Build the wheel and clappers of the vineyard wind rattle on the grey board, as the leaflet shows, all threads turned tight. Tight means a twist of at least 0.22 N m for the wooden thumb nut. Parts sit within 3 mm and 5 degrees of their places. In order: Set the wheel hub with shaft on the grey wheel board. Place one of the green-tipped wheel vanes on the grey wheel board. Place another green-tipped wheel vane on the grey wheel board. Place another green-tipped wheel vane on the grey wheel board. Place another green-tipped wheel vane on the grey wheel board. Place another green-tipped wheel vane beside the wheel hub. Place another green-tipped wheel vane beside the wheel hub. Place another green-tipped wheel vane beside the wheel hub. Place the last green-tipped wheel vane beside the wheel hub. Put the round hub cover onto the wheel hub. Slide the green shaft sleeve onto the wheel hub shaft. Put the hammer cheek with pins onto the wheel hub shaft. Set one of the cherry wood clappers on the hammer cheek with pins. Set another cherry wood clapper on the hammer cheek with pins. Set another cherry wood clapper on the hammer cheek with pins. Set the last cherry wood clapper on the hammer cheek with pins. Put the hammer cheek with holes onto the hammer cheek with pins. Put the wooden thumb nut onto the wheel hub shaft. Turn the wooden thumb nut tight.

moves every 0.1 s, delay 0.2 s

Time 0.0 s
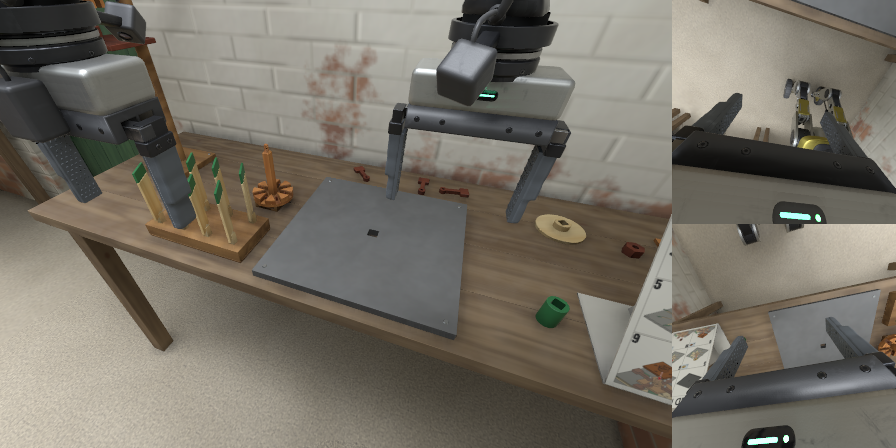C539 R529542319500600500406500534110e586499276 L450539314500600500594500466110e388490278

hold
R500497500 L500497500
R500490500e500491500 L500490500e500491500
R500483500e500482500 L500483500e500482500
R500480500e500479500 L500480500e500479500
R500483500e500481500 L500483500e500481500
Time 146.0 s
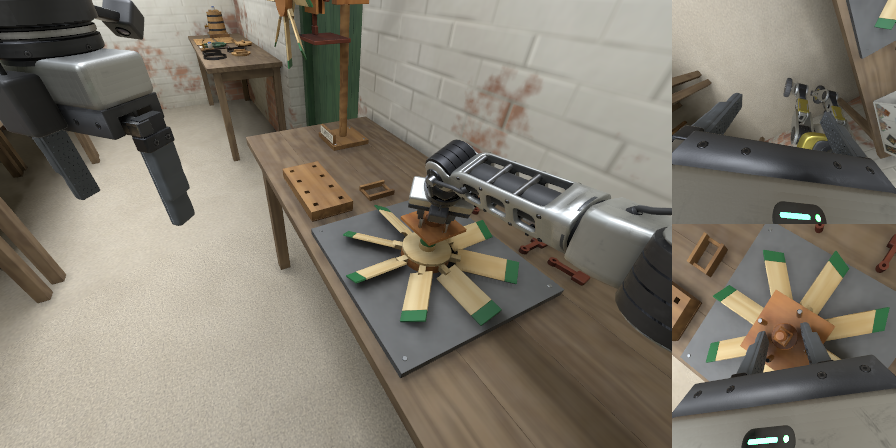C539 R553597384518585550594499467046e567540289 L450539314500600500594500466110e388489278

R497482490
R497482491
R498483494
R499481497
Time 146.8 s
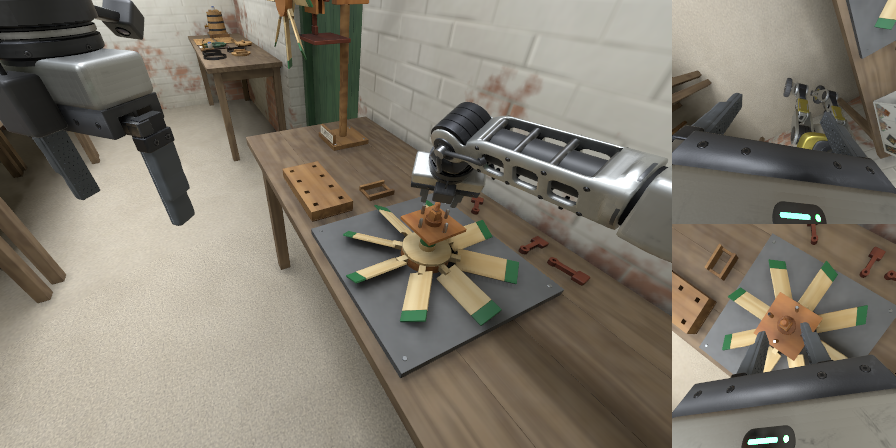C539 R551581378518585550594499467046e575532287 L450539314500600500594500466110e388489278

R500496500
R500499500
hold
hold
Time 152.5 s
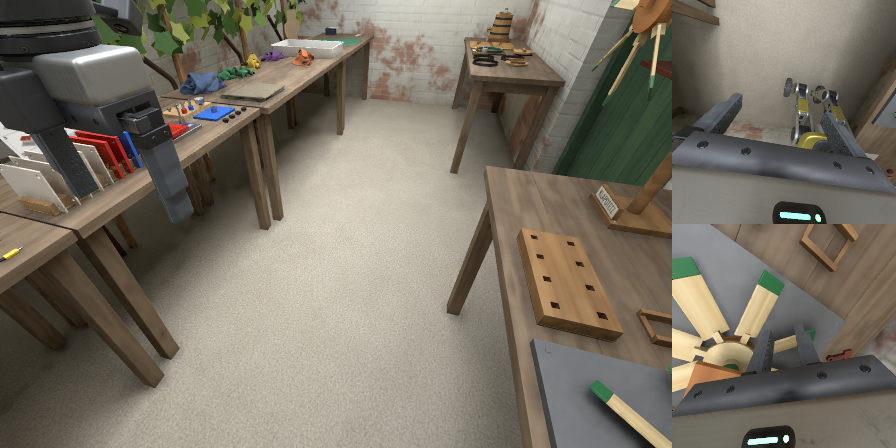C539 R645599291517598510585480548030e626530217 L450538314500600500594500466110e388489278

R533511452494484503500
R532511451494484503500
R532511450495483503500
R531511450496483504500
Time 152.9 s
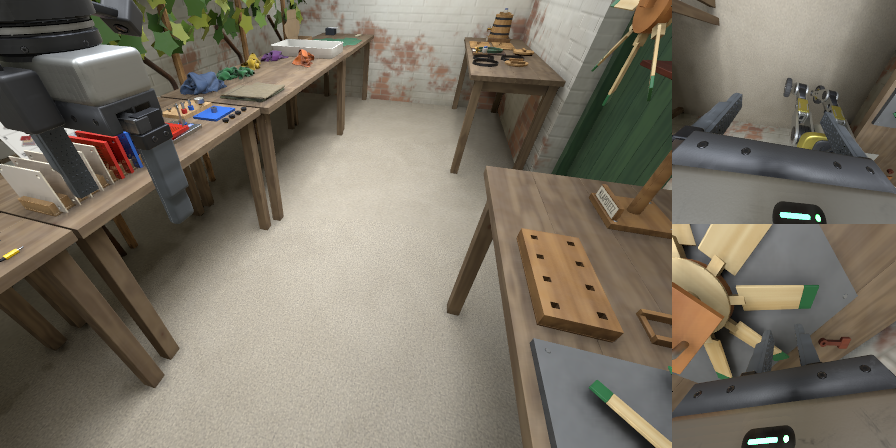C539 R660604269511599504572489568030e625531205 L450538314500600500594500466110e388489278

R530511450496483504500
R528511450497482504500
R527512451499482503500
R525512454499483502500
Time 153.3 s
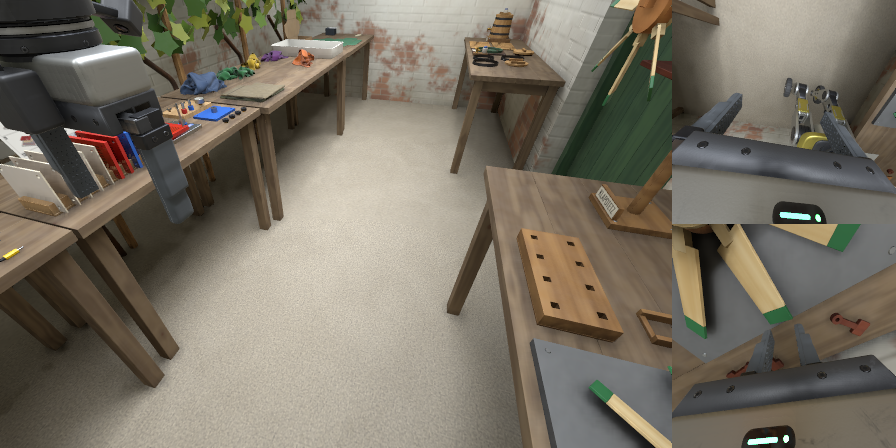C539 R674609247504600500552498585030e624530198 L450538314500600500594500466110e388489278

R520511461499485502500
R515511470500488502500
R510510480500492501500
R506508488500495500500
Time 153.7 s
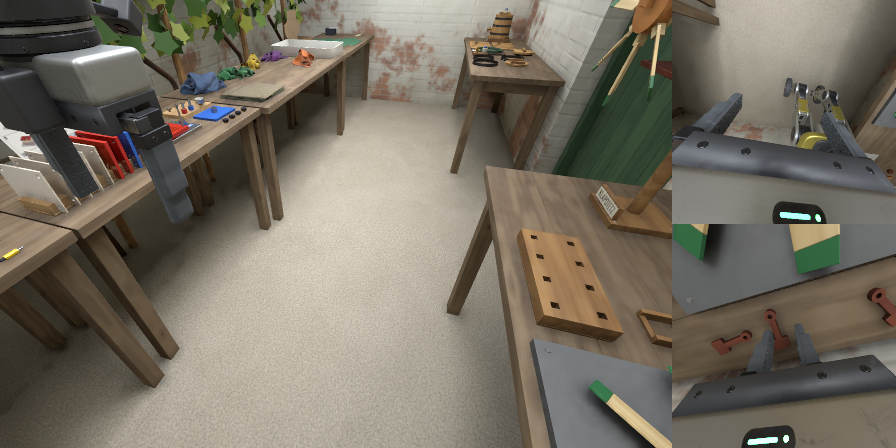C539 R683614228500600500531500595030e624531198 L450538314500600500594500466110e388489278

R503505495
hold
hold
hold
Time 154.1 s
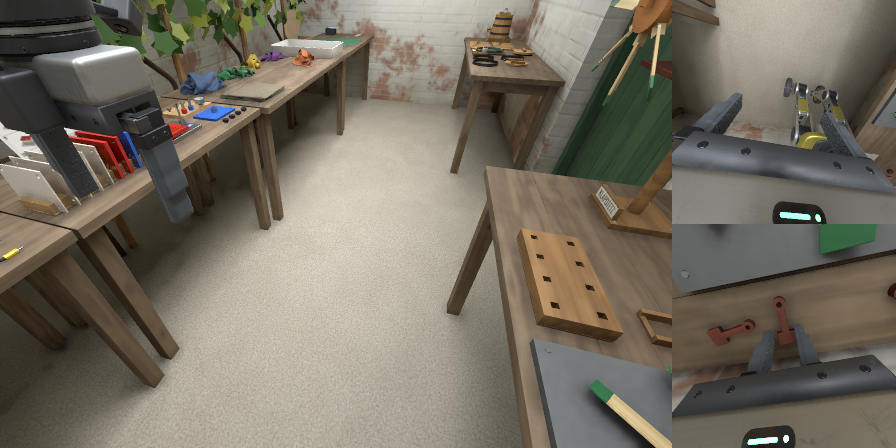C539 R686617223500600500525500597030e624533200 L450538314500600500594500466110e388489278

hold
R500508499e502500506
R500517499500501500500
R500520500
R500520499
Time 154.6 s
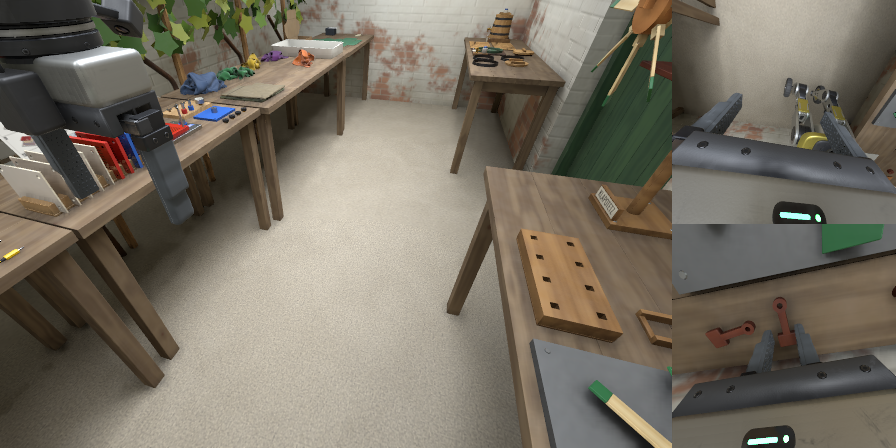C539 R686619223500600500525500597030e624534201 L450538314500600500594500466110e388489278

R500516500
R500512500
R500506500
R500502500
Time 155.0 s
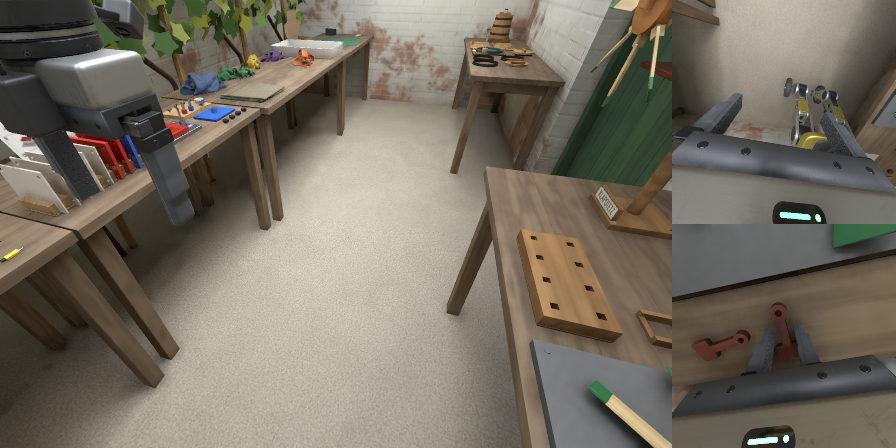C539 R686628223500600500526500597030e625538206 L450539314500600500594500466110e388490278

hold
R500500500500500500470
hold
hold
hold
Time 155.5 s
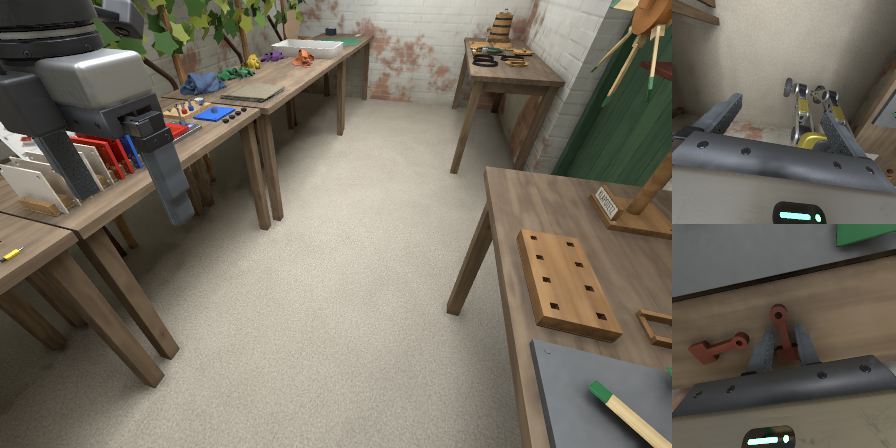C539 R686629223500600500526500597028e625539207 L450539314500600500594500466110e388490278

hold
hold
R500490500
R499481501
R496480506501497501500
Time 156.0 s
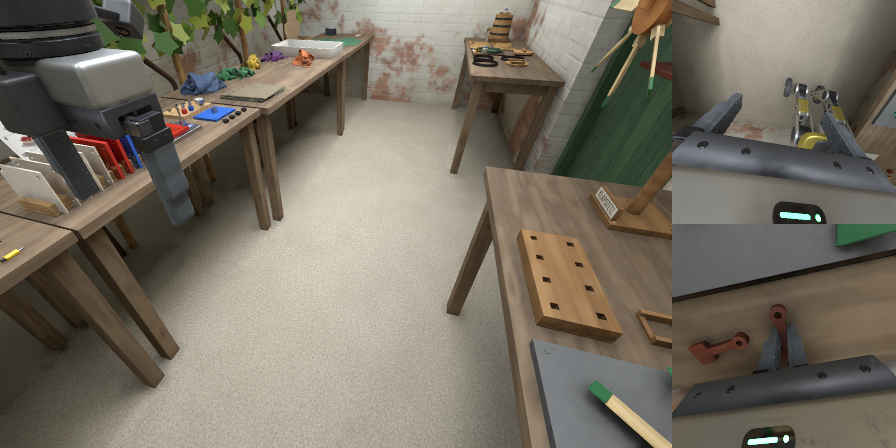C539 R686629223500600500526500597011e625539207 L450539314500600500594500466110e388490278

R491483513501493503500
R483484521502489505500
R476482528502484507500
R469480535502479508500
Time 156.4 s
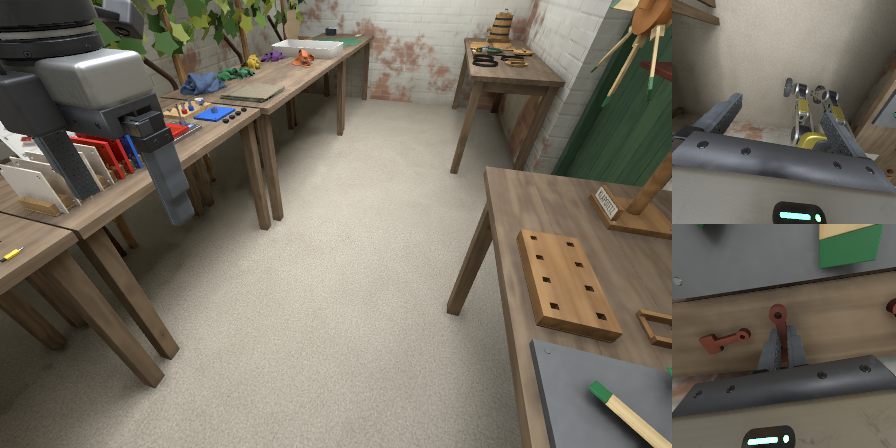C539 R684621226498600501521500598011e624534202 L450539314500600500594500466110e388490278

R464478540503476508500
R462477541504473506500
R462477540504472505500
R463477538503471503500
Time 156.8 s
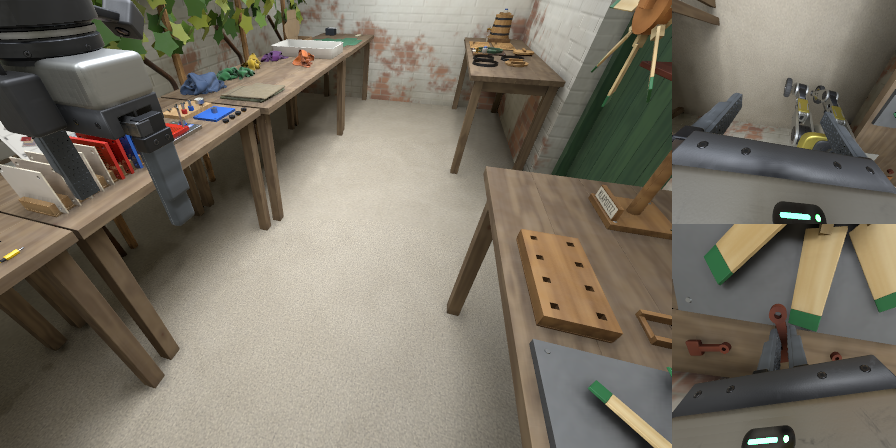C539 R669611243486599502485496599011e624531200 L450539314500600500594500466110e388490278

R462477538503470501500
R462476537503470499500
R463477536503469498500
R464478534503469496500
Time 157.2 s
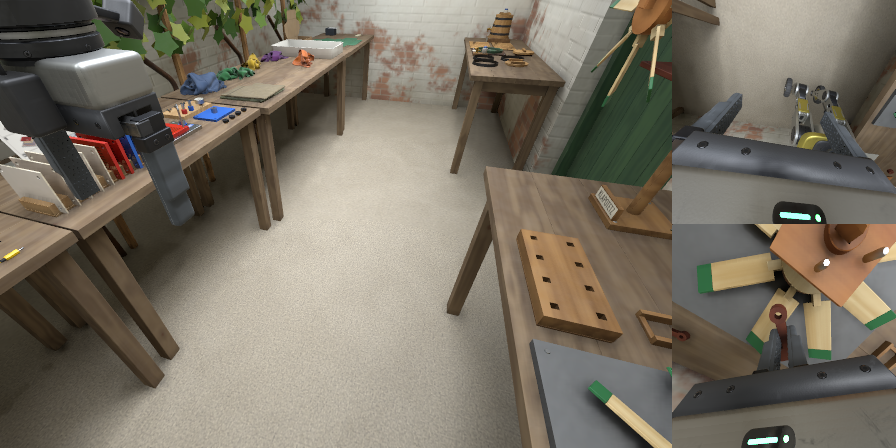C539 R652601260483598499443491582011e624530200 L450539314500600500594500466110e388490278

R466480531504471493500e502494511 Le500500500
R470485525504475492500
R476489519503480493500
R483497510502487496500
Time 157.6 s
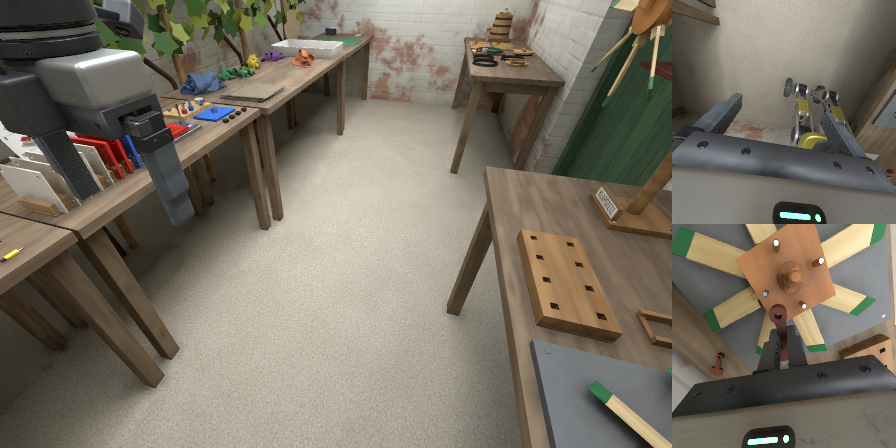C539 R637591275492600498412494547011e625529205 L450539314500600500594500466110e388490278

R490502504501493498500
R495503501501497499500
R498501500501498499500
hold
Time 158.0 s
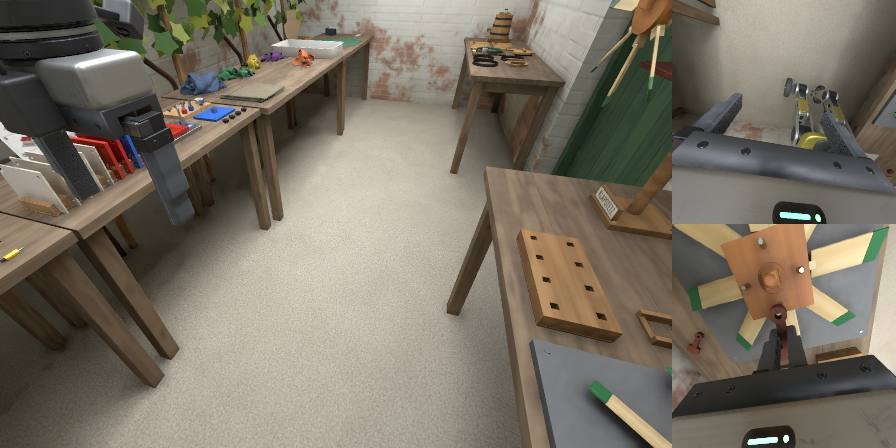C539 R630590279499600500405499531011e625528207 L450539314500600500594500466110e388490278

R500500500
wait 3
R500504500502499499500
R500508501504498498500
R500508501503499499500
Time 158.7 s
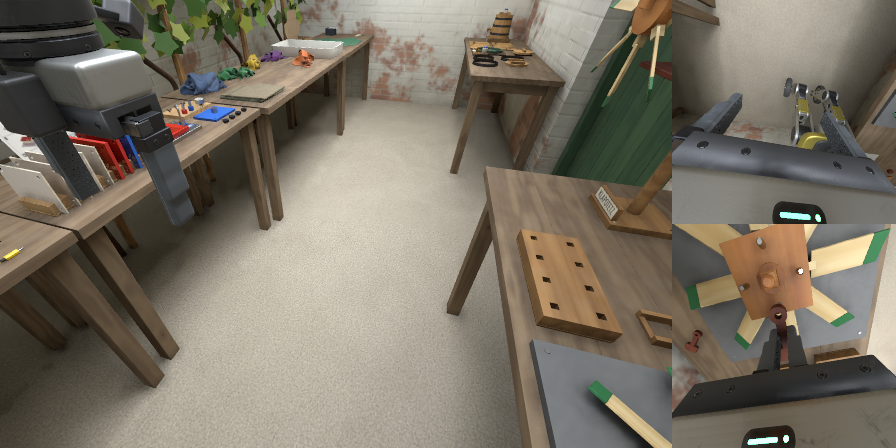C539 R630590279500600501405499530011e625528206 L450539314500600500594500466110e388490278

R499508500
R500508500501500500500
R500508500
R500507500
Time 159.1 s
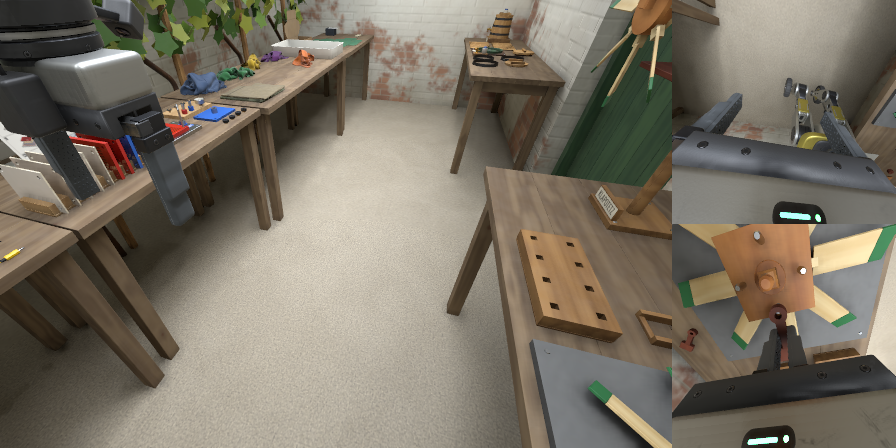C539 R630593279501600505404500528011e625529205 L450539314500600500594500466110e388490278

R500507500
R500507500
R500507500
hold
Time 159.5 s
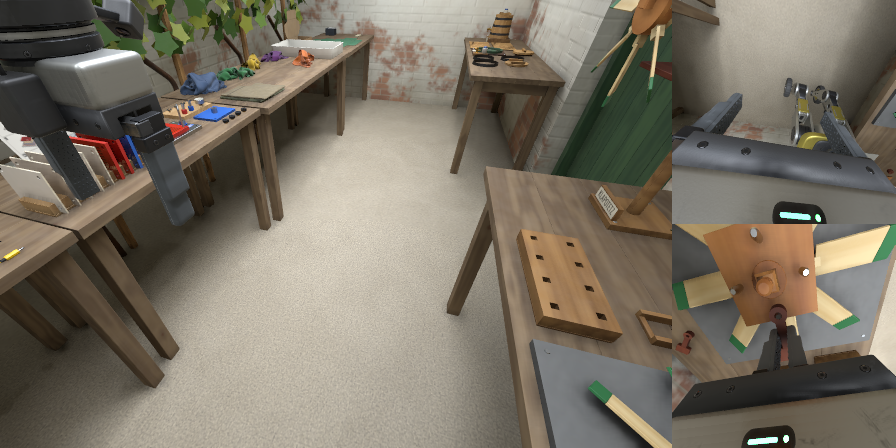C539 R629597279501600505404500528011e625529205 L450539314500600500594500466110e388490278

hold
hold
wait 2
R500501500500500500511
hold
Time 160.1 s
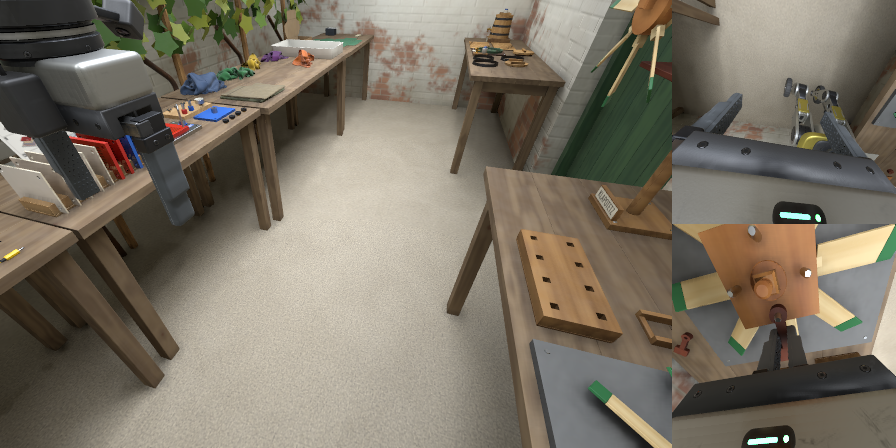C539 R630599279501600505404500528011e625529205 L450539314500600500594500466110e388490278

hold
hold
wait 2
R500495500
R500485500
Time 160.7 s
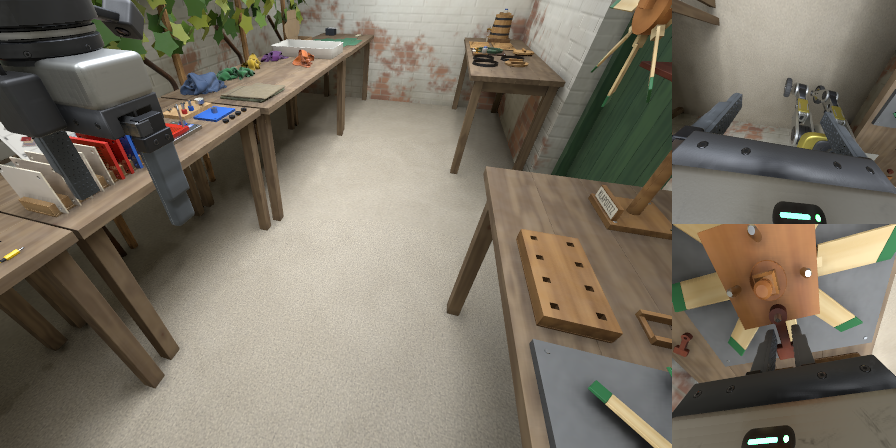C539 R630599279501600505404500528022e625529205 L450539314500600500594500466110e388490278

R501481500500501500500
R503484500501504499500
R508490501502509497500
R516496503502515495500
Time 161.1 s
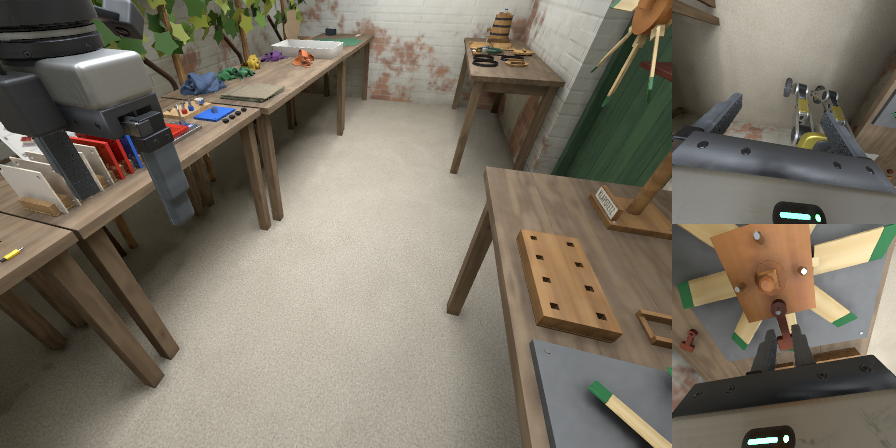C539 R630593279501600505404500529022e625529205 L450539314500600500594500466110e388490278

R525502503504521493508
R534508502506525491500
R542513499507528489500
R547516496508529488500
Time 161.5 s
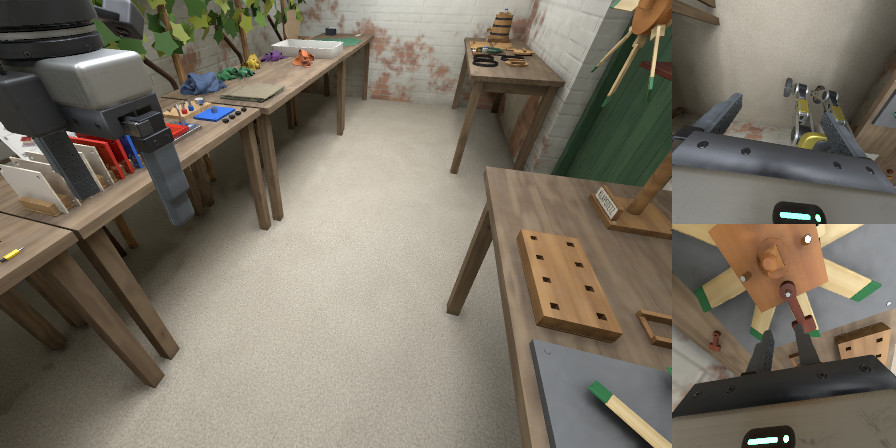C539 R639592280512599509416506554030e625529204 L450539314500600500594500466110e388490278

R550518494509528488500
R552520492509526487500
R552521490509523487500
R552522488509519488500
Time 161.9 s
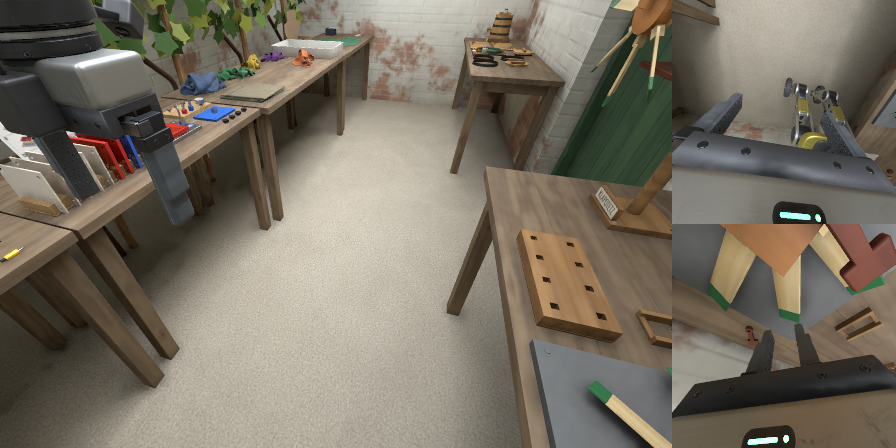C539 R660599278534593511448509585030e625530204 L450539314500600500594500466110e388490278

R551523487508516489500
R548523487507514490500e502505515
R540522488506510491500
R532519490505507493500
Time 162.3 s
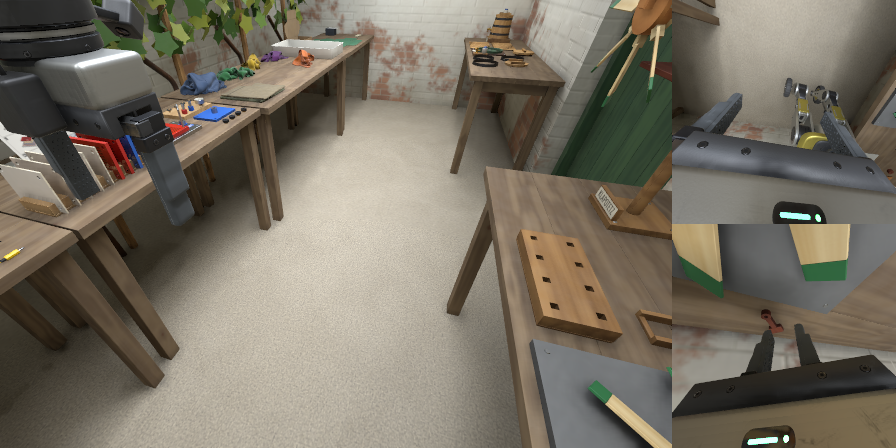C539 R682609272552585509476505597030e625533207 L450539314500600500594500466110e388490278

R522517492503504496500
R513513497
R507508499501501499500
hold
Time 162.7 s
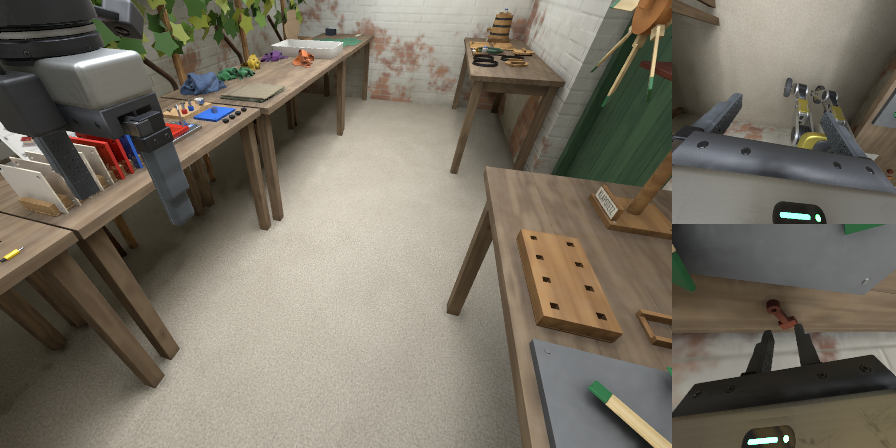C539 R695617268560579509485500599030e626536213 L450538314500600500594500466110e388490278

R500501500
hold
R500500500
hold
hold
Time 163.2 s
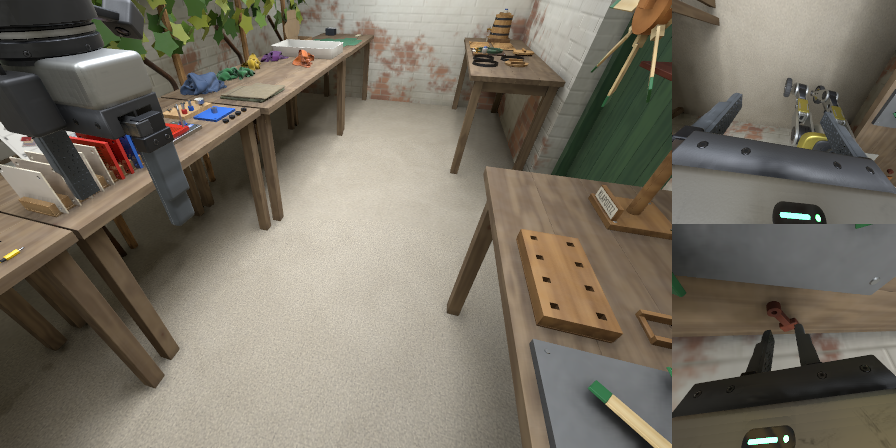C539 R696619268561579509486500599030e626537215 L450539314500600500594500466110e388490278

hold
R506507501
R512514501
R513516502
R512514502
R509511501
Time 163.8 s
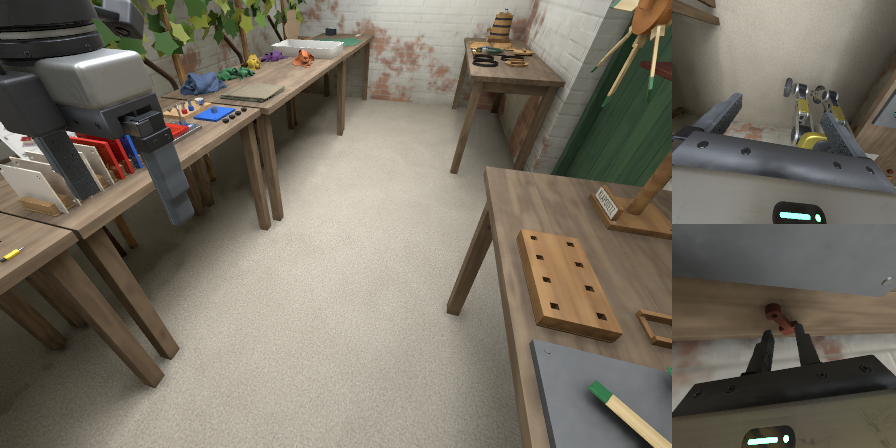C539 R700623268561579509486500599030e625539218 L450539314500600500594500466110e388490278

R506508501
R503504501
hold
hold
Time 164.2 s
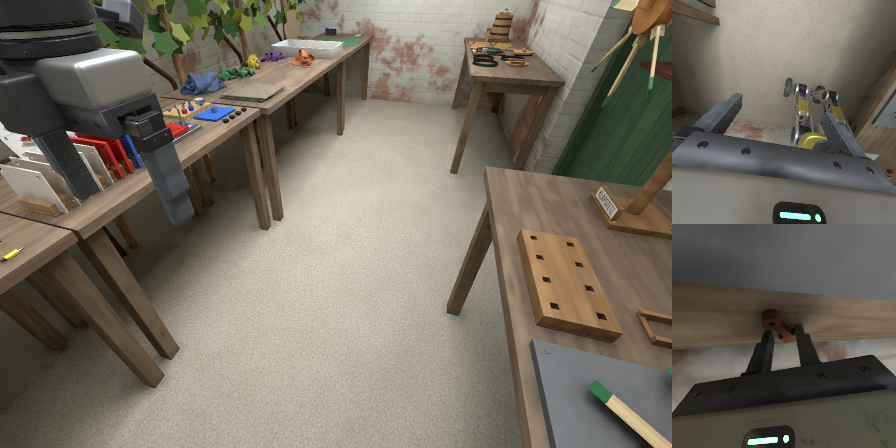C539 R703627269561579509486500599030e624544224 L450539314500600500594500466110e388490278

R500500500499500500470
hold
hold
hold
hold
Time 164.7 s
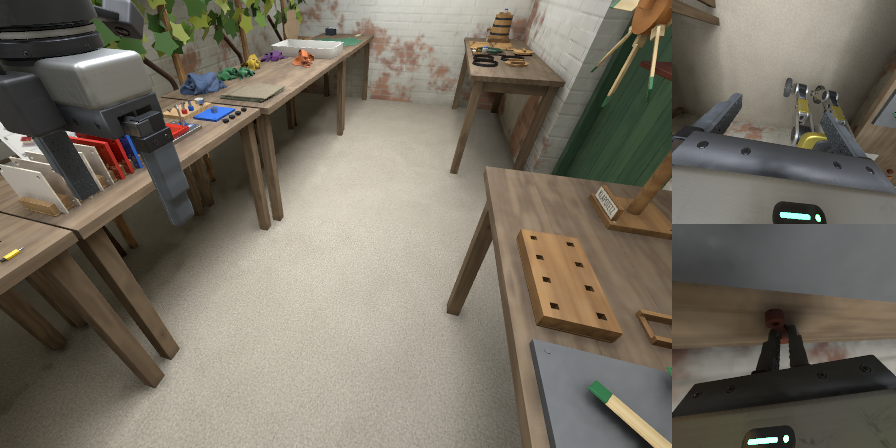C539 R703627269561579508486501599011e624544225 L450539314500600500594500466110e388490278

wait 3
R500501499
hold
hold
R500492499500500500500
R499483499
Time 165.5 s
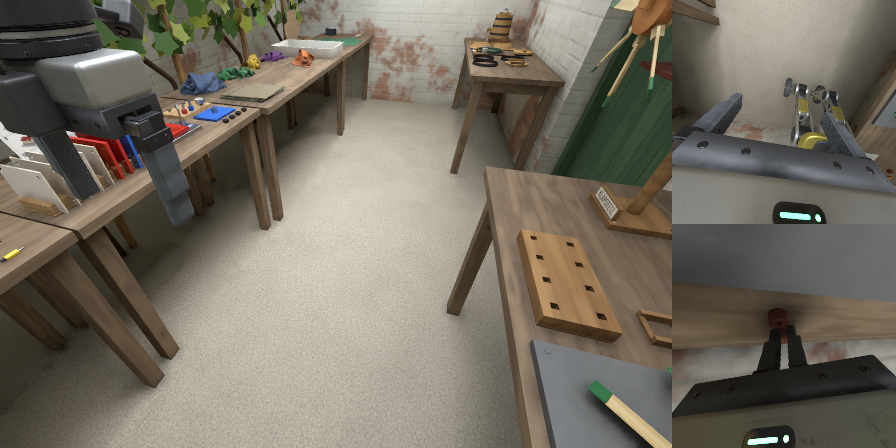C539 R703627269561579509486500599011e624544225 L450539314500600500594500466110e388490278

R495480499500501501500
R489482499500502503500
R479483497500504506500
R470482495500507509500
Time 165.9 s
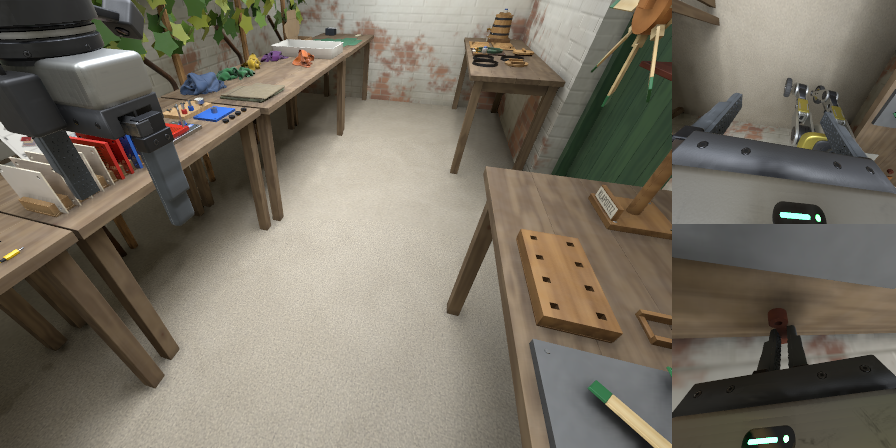C539 R703623269561579508486500599011e625540221 L450539314500600500594500466110e388490278

R461479493499509511500
R454477492498510511500
R450475491498510510500
R449475490497511508500
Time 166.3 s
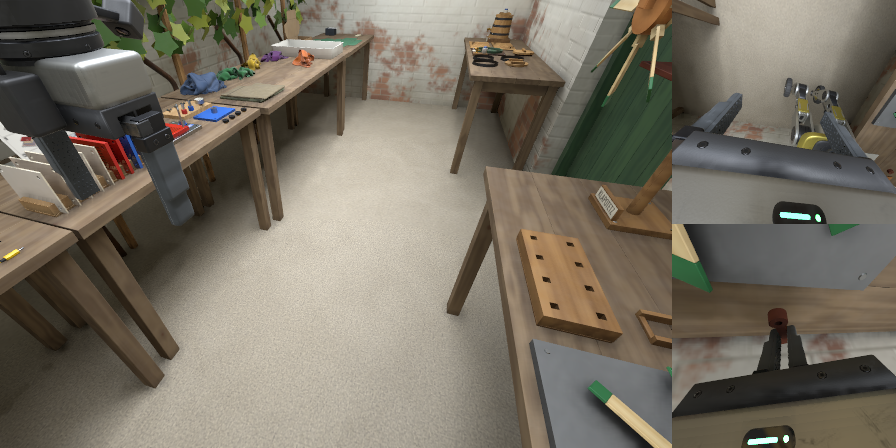C539 R689613266551586503496500600011e626534211 L450539314500600500594500466110e388490278

R449475490497511504500
R450475491497511500500
R453476490497510496500
R457477491497509492500
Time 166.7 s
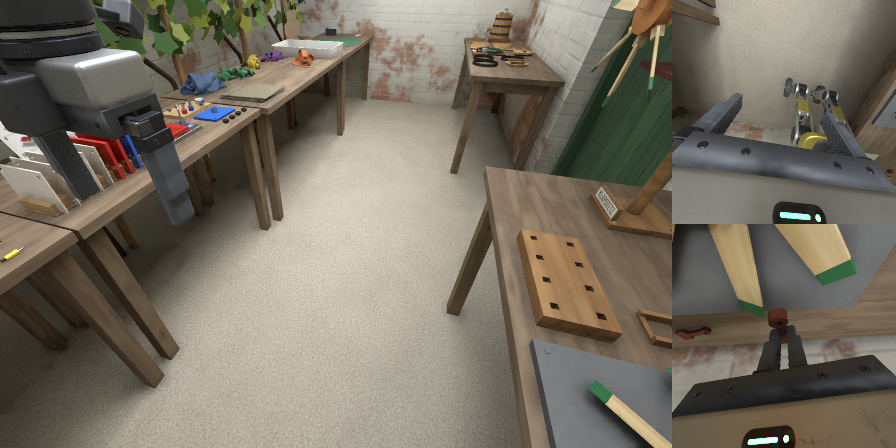C539 R667602262542591493511503599011e624530201 L450539314500600500594500466110e388490278

R464481492499508489500
R472485494500506488500
R481491496500504491500
R488496498500503494500
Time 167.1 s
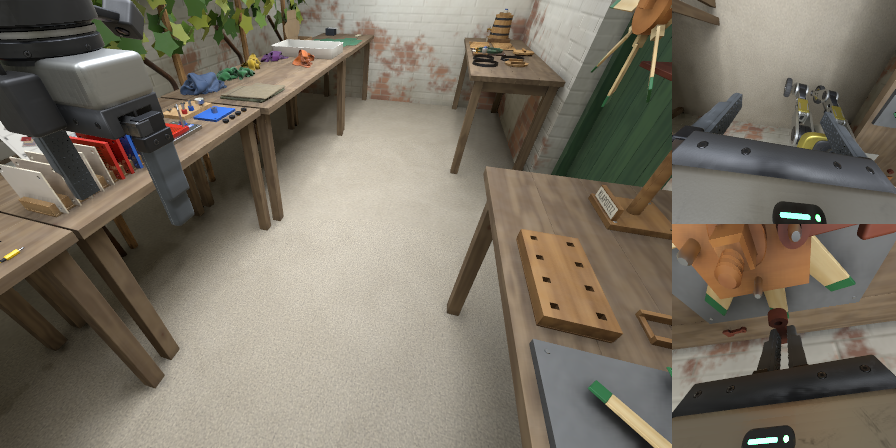C539 R648592259550585484525503597011e623529197 L450539314500600500594500466110e388489278

R494499499500502496500
R497499499
hold
hold
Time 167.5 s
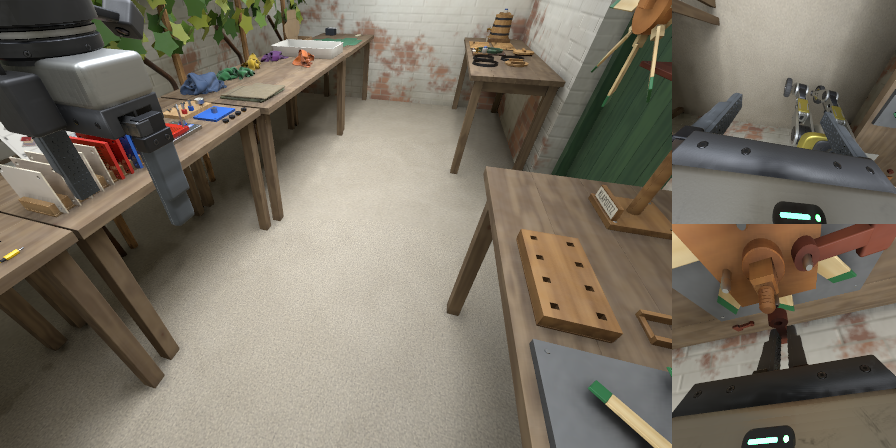C539 R642589257558579482530500595011e624530198 L450539314500600500594500466110e388490278

hold
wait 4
R501505502500498499500
R501508503500497499500
R501508502500498499500
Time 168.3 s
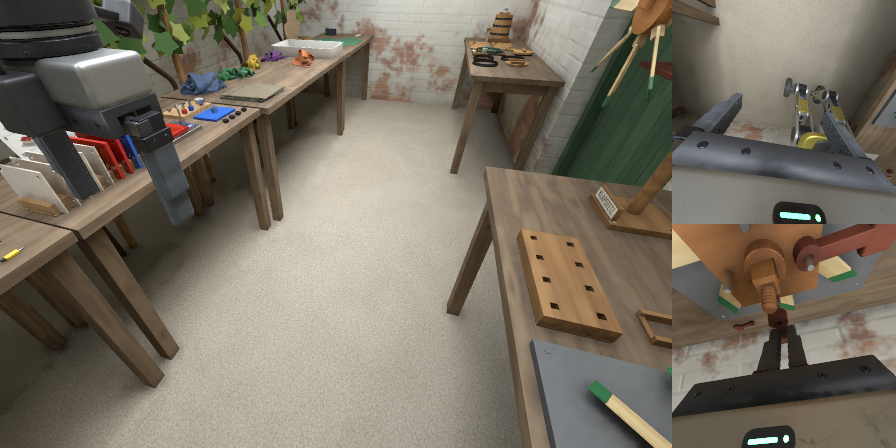C539 R642589257558579482530500595011e624530198 L450539314500600500594500466110e388490278

R500507501
R500507500
R500507500
R500507500
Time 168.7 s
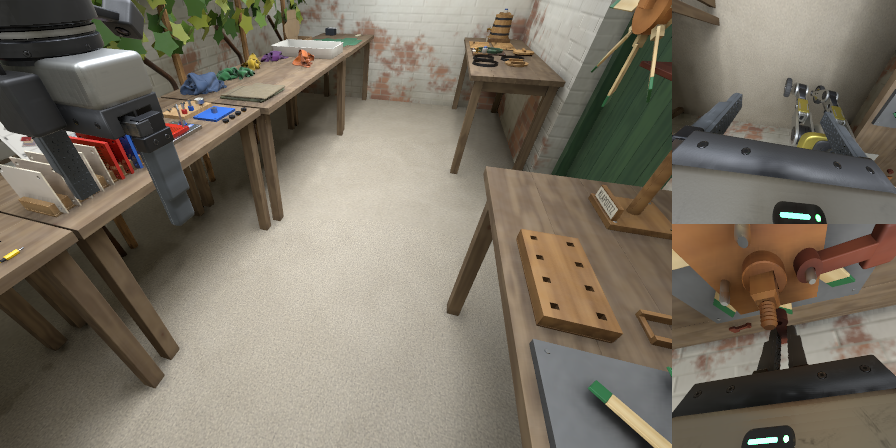C539 R642592258560578483527500596011e624530199 L450539314500600500594500466110e388490278

R500507500
R500507500
R500506500
hold
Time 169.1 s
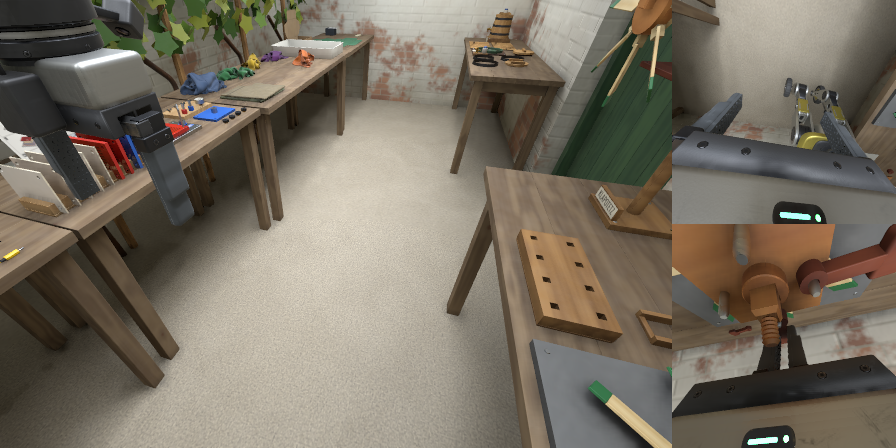C539 R642595258560578483527500596011e624531200 L450539314500600500594500466110e388490278

R500501500
hold
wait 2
R500501500499500500511
hold
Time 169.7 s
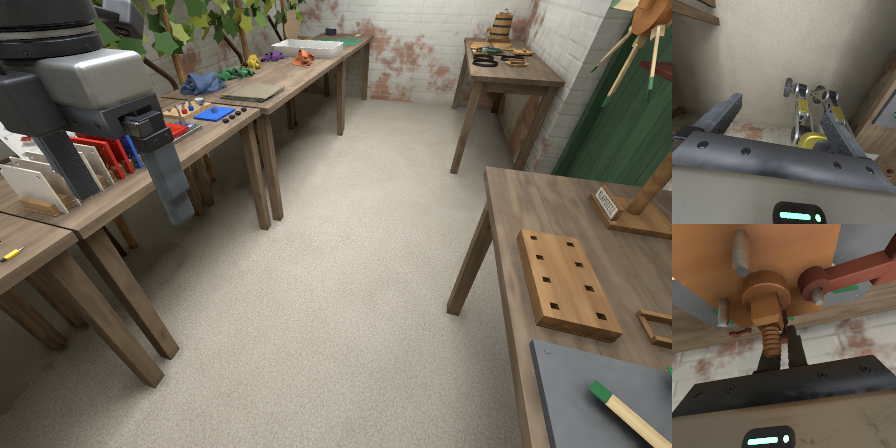C539 R642597258560578483527500596011e624531200 L450539314500600500594500466110e388490278

hold
hold
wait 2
R497496501
R492490502
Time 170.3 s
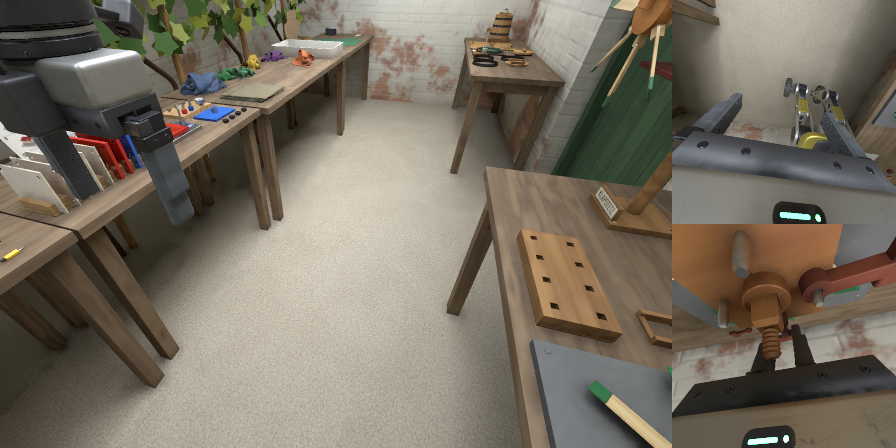C539 R642597258560578483527500596022e624531201 L450539314500600500594500466110e388490278

R491485503
R493484503
R500483505
R509481507
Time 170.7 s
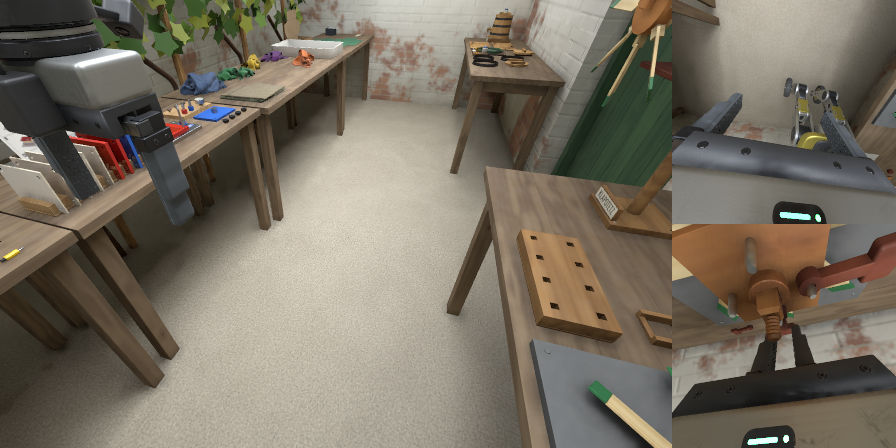C539 R639592259560578483527500596022e624531201 L450539314500600500594500466110e388490278

R516480508
R520481510
R519484510
R515489507
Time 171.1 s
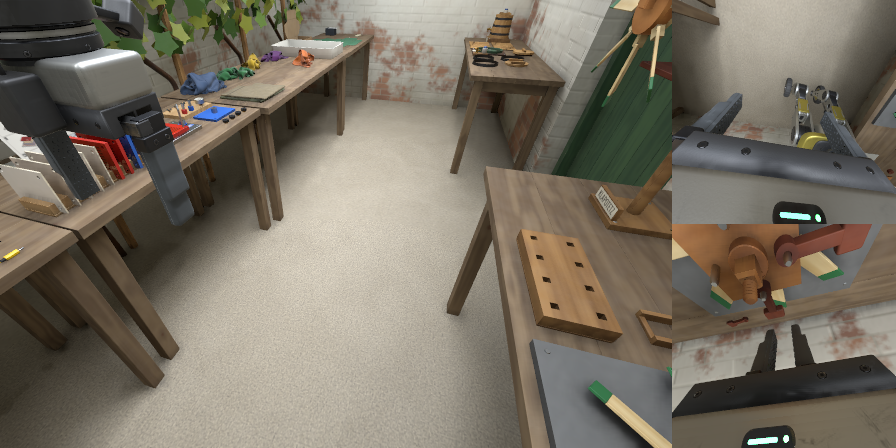C539 R644584262560578483527501596022e624530201 L450539314500600500594500466110e388490278

R510494504
hold
hold
hold
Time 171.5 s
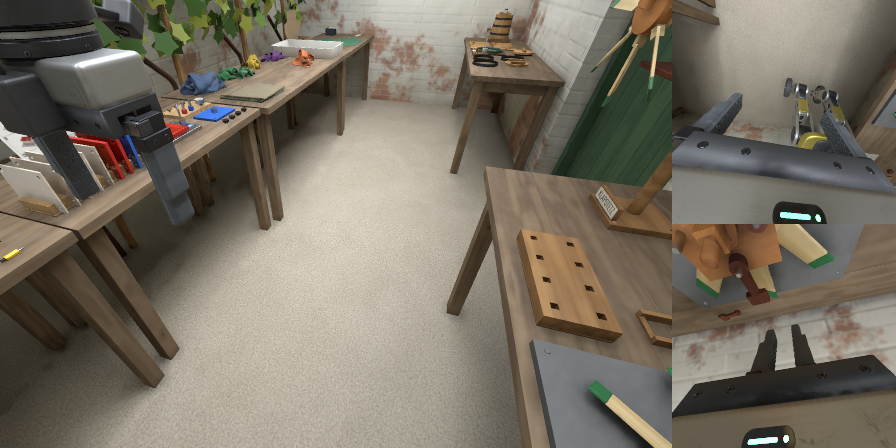C539 R650580265560578483527501596022e625529203 L450539314500600500594500466110e388490278

B495500500
B483500499
B470500498
B465500498
B471500498
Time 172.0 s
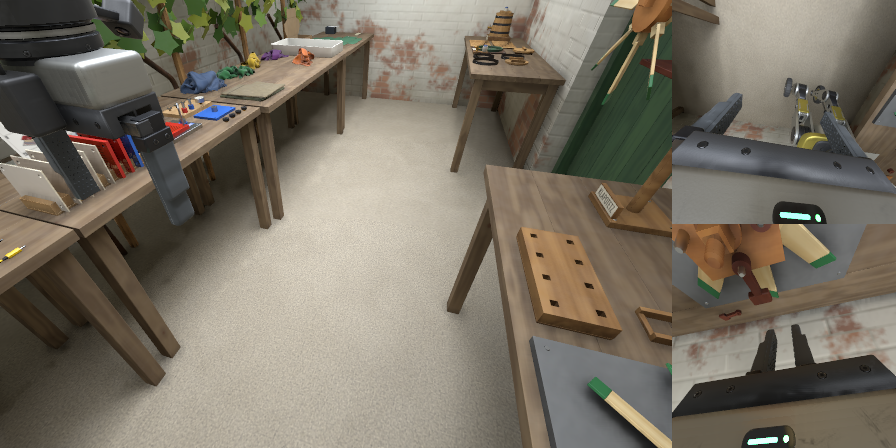C539 R650580265560578482527501596022e624529202 L450539314500600500594500466110e387489277

B486500499
hold
R501501503500500500500
hold
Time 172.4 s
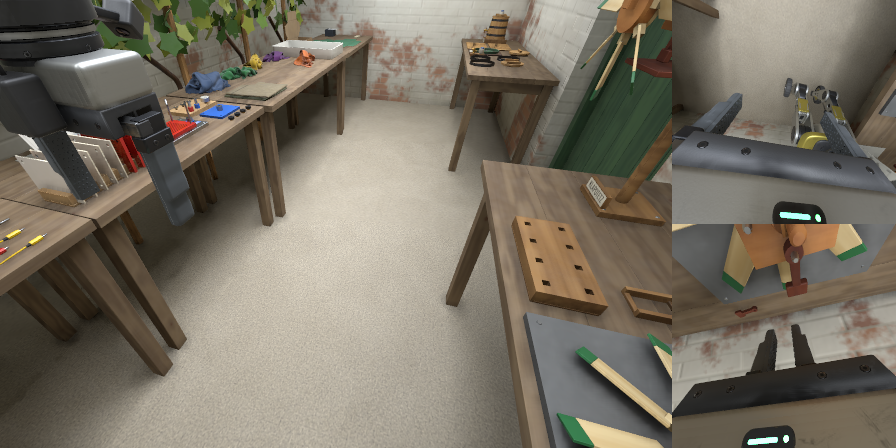C538 R650580265560578483527500596022e625529204 L450538314500600500594500466110e388490279

hold
hold
hold
hold
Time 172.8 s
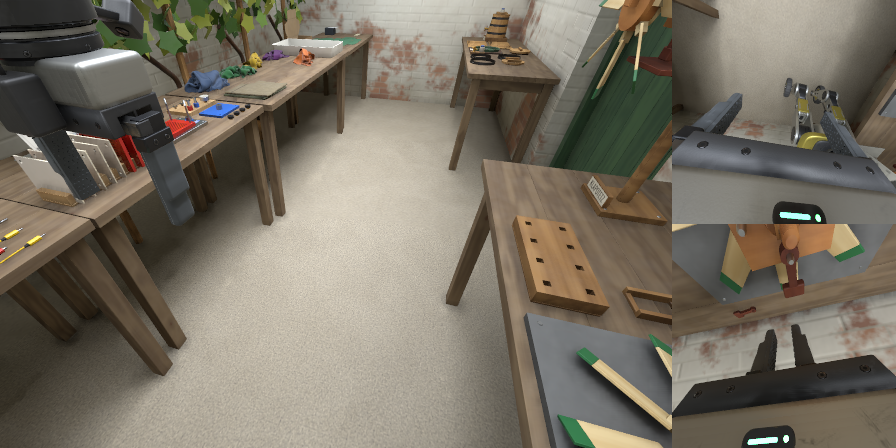C539 R650580265560578483527500596022e625529203 L450539314500600500594500466110e388490278

hold
R505504496500502503500
R511508490499505506500
R514514483499509509500
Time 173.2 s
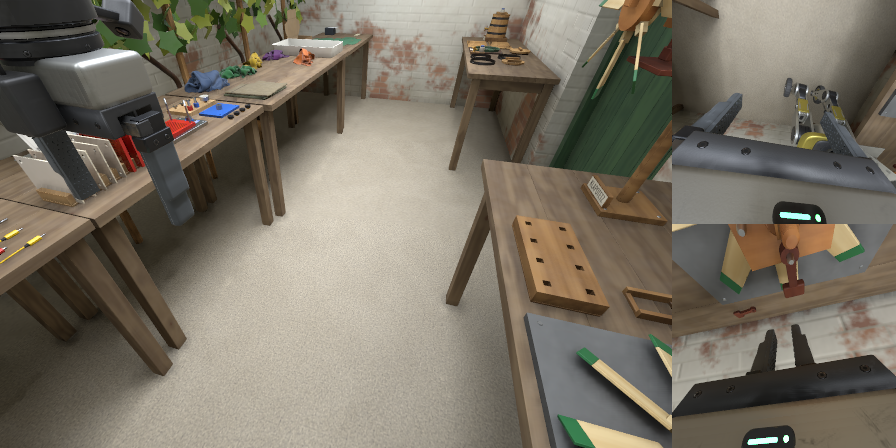C539 R650580265560578483527500596022e625529203 L450539314500600500594500466110e388490278

R515519477500512512508
R517524470501516515500
R518527465502521517500
R519527464504525517500
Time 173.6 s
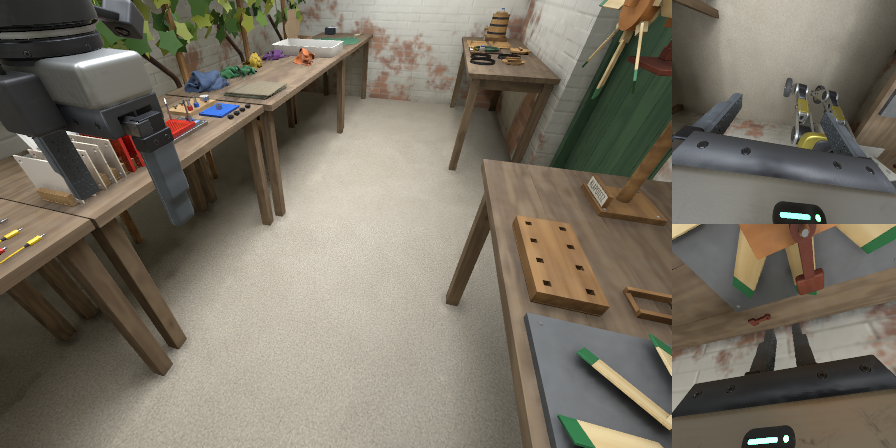C539 R655586258546585476539505592024e624529200 L450539314500600500594500466110e388490278

R519525465506527516500
R520523465507530513500
R521522466508532509500
R523522468509534505500
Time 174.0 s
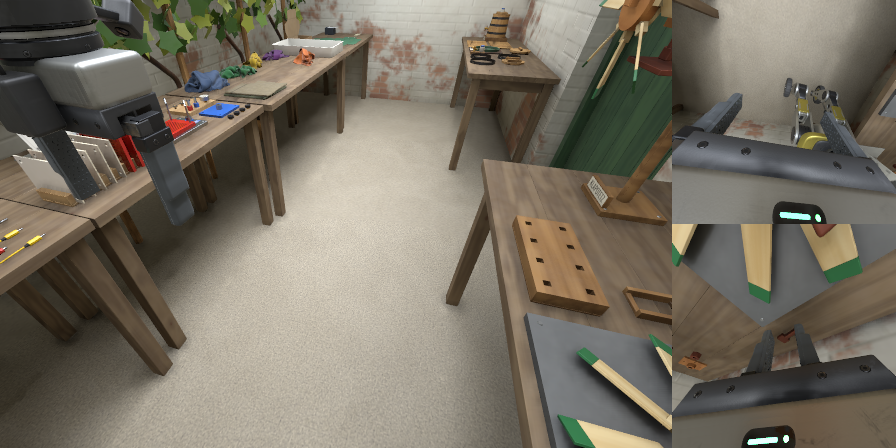C539 R665599240508595471571515569030e623529197 L450539314500600500594500466110e388490278

R525521468510535501500
R526519470510534497500
R525517472509532494500
R522516478508527492500
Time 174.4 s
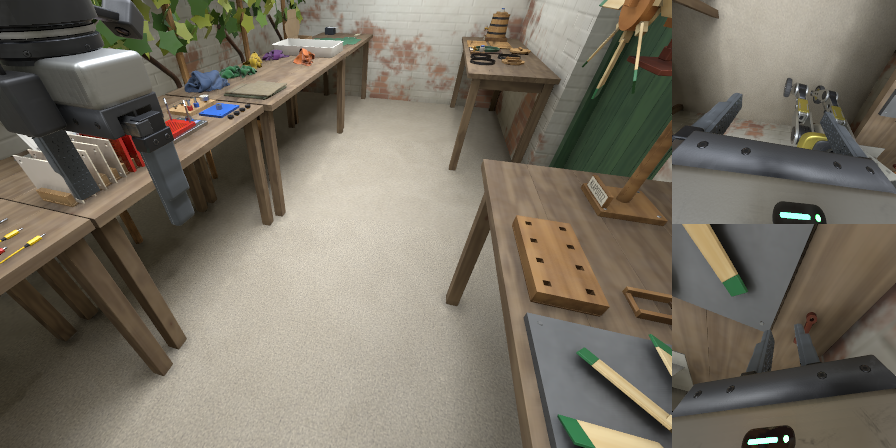C539 R675608226490599486596513526030e623530196 L450539314500600500594500466110e388490278

R518515483505520492500
R511513489503512494500
R505511495502506497500
R502507498
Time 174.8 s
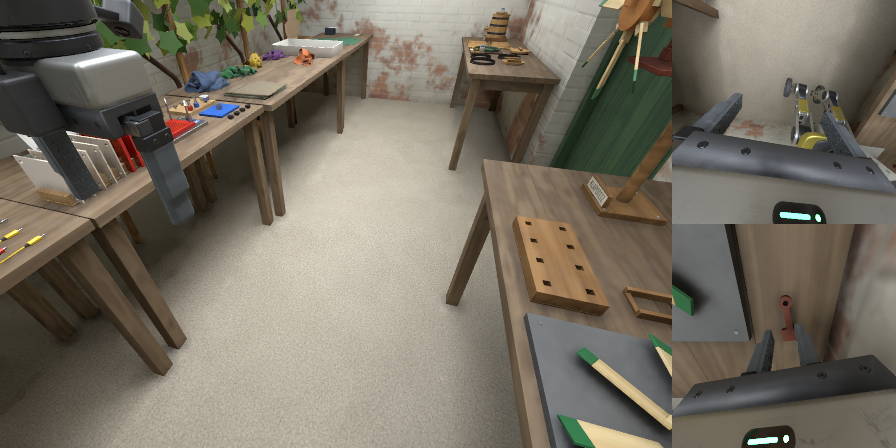C539 R684615217498600499599502490030e623531195 L450539314500600500594500466110e388490278

hold
R500500500
hold
hold
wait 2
